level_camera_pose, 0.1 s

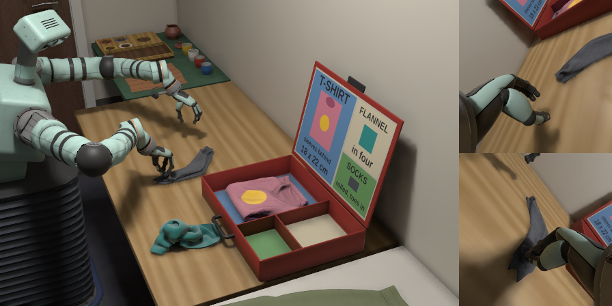R -241 1069 1684, -3 100 -1, 90 4 43, 0, tips 10 38 102, 20 40 105, 2 44 106. L -170 1011 1938, 0 100 0, -99 0 17, 35, tips 13 -16 105, 18 -63 105, 4 -63 105. Base. Camera 1882, -1 51 86, 100 2 0
R440767671497600499590504543000t500500500i500500500m500500500 L458753735500600500401500517035t500500500i500500500m500500500 B500500500

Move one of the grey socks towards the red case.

R440767671499600500590501543032t499476501i502521502m499518501
